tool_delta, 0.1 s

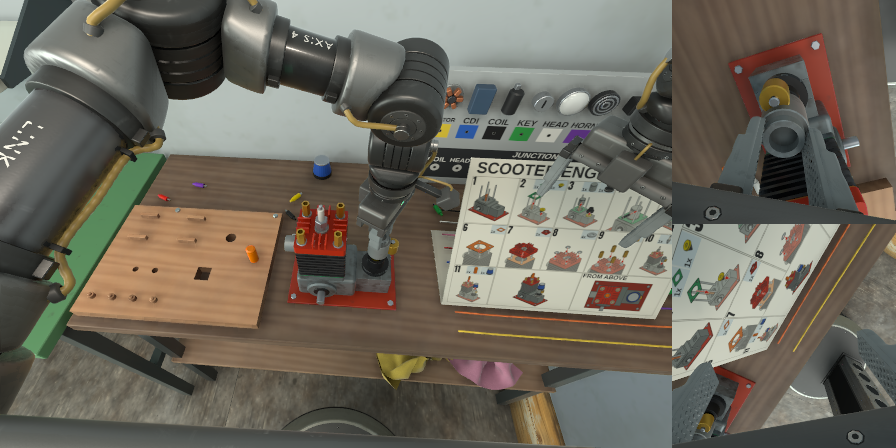R 358 341 287, 0 100 0, 62 0 -79, 110. L 82 458 328, 0 100 0, -57 0 -82, 31. Base. Camera 607, 0 79 61, 100 0 0

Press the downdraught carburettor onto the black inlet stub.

R500500500500500500500 L501501507500500500488
